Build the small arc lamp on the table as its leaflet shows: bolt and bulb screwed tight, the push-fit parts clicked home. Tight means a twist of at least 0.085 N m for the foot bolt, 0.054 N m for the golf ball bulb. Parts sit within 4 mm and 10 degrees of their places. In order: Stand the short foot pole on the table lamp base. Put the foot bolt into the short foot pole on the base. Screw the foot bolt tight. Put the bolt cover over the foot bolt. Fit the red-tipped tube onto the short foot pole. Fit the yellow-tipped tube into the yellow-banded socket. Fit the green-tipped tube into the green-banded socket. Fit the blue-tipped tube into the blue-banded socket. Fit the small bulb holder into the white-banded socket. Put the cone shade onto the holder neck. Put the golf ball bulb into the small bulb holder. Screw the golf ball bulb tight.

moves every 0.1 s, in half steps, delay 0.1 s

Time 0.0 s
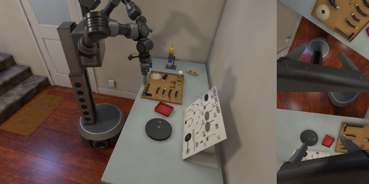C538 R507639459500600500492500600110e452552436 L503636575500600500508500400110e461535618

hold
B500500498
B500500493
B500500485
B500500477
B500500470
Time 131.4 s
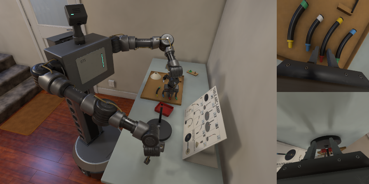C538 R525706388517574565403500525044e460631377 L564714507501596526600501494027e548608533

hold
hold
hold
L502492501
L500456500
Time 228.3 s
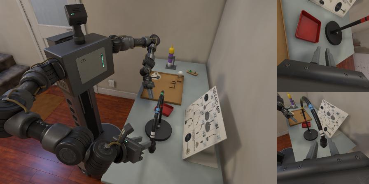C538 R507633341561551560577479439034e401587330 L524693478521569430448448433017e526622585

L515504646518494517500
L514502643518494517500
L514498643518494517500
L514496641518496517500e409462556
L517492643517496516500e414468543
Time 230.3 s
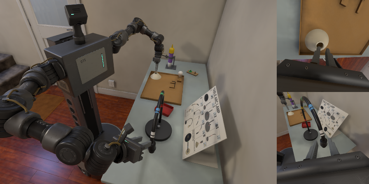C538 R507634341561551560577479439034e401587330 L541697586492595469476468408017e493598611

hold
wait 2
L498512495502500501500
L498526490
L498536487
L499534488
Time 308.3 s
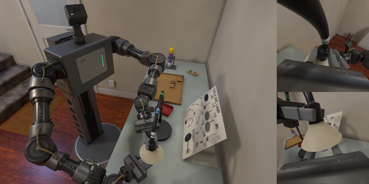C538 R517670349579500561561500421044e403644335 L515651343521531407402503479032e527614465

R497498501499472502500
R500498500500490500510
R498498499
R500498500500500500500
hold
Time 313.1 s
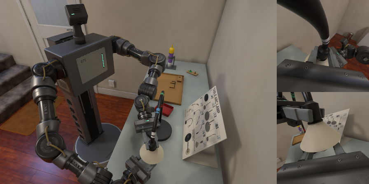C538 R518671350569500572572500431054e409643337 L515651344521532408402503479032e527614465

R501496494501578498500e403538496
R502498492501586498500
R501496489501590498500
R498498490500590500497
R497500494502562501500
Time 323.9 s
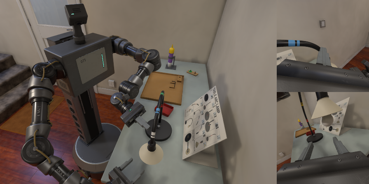C538 R499685345570508571571503430066e397645334 L511631354564500423428534440000e517604455

R482552594490520515500
R489550598490520515500e445530509
R493544598490520515500
R501538600490520515500
R511530599489522517500
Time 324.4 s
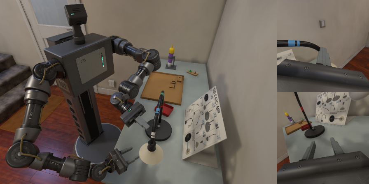C538 R495697369579523557558504419050e382651335 L510631354564500423428534440000e517604455

R520526603489524517500
R527518598489524517500
R532514601488522519500
R537508597487522516500
R542508592487522516500
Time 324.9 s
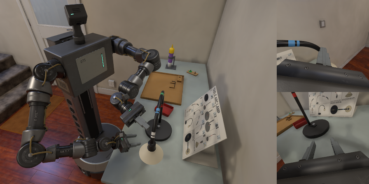C538 R500703393583539539541504409050e387660341 L510631354564500423428534440000e517604455

R547510577491518513500
R555510563494514511500
R560512545496508507500
R560510532
R551506518
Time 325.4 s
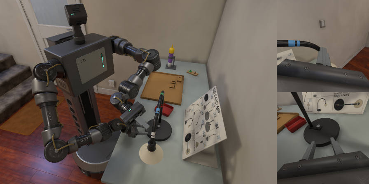C538 R511705411583549525528501404050e405669352 L510631354564500423428534440000e517604455

R540506510
R522510505
R507514504
R500516500
R500514500499500502500
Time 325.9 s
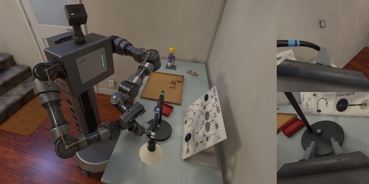C538 R521708414583550524528500404050e413670356 L510631354564500423428534440000e517604455

R502512501
R500514500498500504500
hold
hold
R498514499
hold
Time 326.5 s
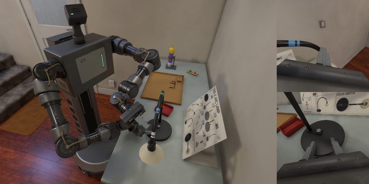C538 R522709414583550524528500404050e413670357 L510631354564500423428534440000e517604455

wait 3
L508500498
L516500495
L518500496
L513502498
L508502498
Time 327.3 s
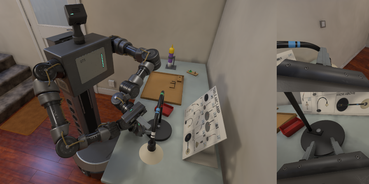C538 R522709415583550524528500404050e413670357 L512631353564500423428535440000e518603455

L508502498
L510502498
L511502497
hold
hold
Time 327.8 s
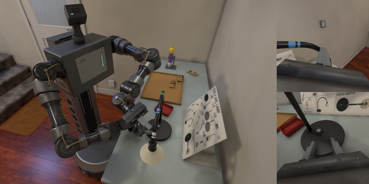C538 R521709414583550524528500404050e413670357 L513631353564500423428535440000e518603456

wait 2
L504502500
L500502500
L497502501
L495502502
L493502501
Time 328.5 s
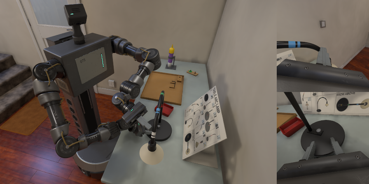C538 R522709415583550524528500404050e413670357 L512631353564500423428534440000e518603456

L493502501
L495500502
L497500501
hold
hold
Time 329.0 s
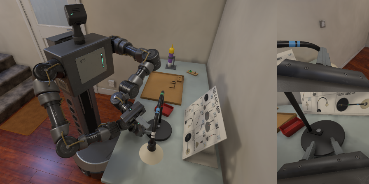C538 R522709415583550524528500404050e413670357 L511631354564500423428534440000e518604455

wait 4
L503502499
L504502497
hold
L504502497
L503502499
hold
hold
L507500499
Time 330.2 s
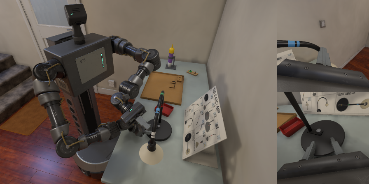C538 R522709415583550524528500404050e413670357 L511631353564500423428534440000e518604455

L511502497
L514502496
L511502497
L513500498
L514502496
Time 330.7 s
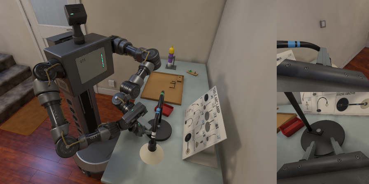C538 R522709415583550524528500404050e413670357 L513631353564500423428534440000e518603456

L515502497e501494498
L515502497e500494500
Le499494502
L513502498
hold
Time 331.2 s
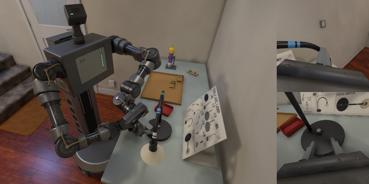C538 R521709415583550524528500404050e413670357 L514631353564500423428534440000e518602456

hold
L508500498
L503500499
L500502500
L498502499
L495502502
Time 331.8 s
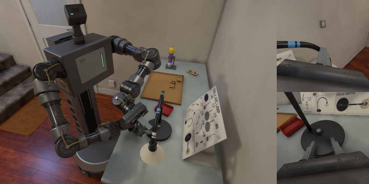C538 R522709415583550524528500404050e413670357 L513631353564500423428535440000e518603456

L489500503
hold
L496502500
hold
hold
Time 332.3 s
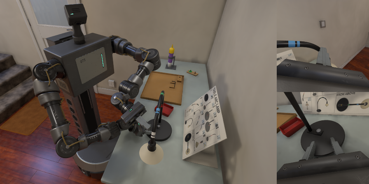C538 R522709415583550524528500404050e413670357 L511631353564500423428534440000e517603455

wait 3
L505500498
L511500497
L515500497
L515502497
L513502498
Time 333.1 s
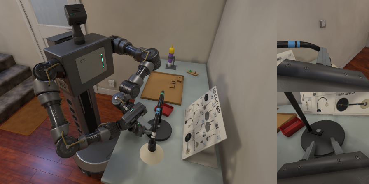C538 R522709415583550524528500404050e413670357 L512631353564500423428534440000e518603455

L515502497
L515502497
L518502496
hold
hold
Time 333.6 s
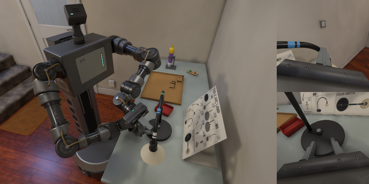C538 R521709415583550524528500404050e413670357 L514631352564500423428534440000e518602456

hold
hold
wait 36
L507502499
L504502500
L500502500
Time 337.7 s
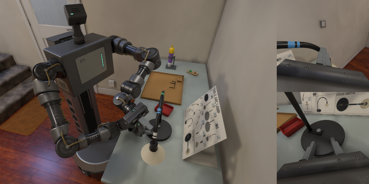C538 R521709415583550524528500404050e413670357 L514631352564500423428534440000e518602456

L497502501
L492502502
L489502503
L489500503
L495500502
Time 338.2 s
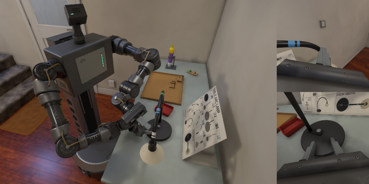C538 R522709415583550524528500404050e413670357 L512631353564500423428534440000e518603455

hold
hold
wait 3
R496506498 L476502510
R491496495499500502500 L452502522
R471484487500502500500 L440502541
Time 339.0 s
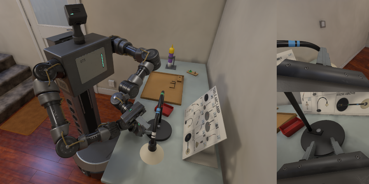C538 R521709415583550524528500404050e413670357 L510631354564500423428534440000e517604455

R447472476501502498520e457482461 L442498553500500500540
R427476468500500500500e437478453 L442498562500500500540
R420486462 L446498560500500500540
R418496459 L455500551500500500540
R420496458 L465502540500500500537
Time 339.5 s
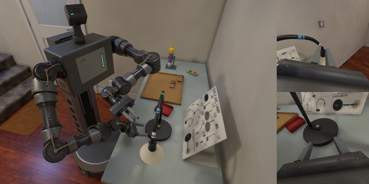C538 R510704409583550524527500404070e402667349 L497631365564500423427534440016e518609456

R433496464 L481500524
R448498475
R471498487
R489500494
hold
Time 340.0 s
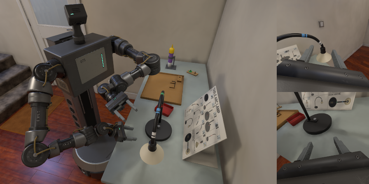C538 R493703401583550524527500404070e386663343 L491631372564500423427534441060e518611456

hold
hold
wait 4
L497500501
hold
hold
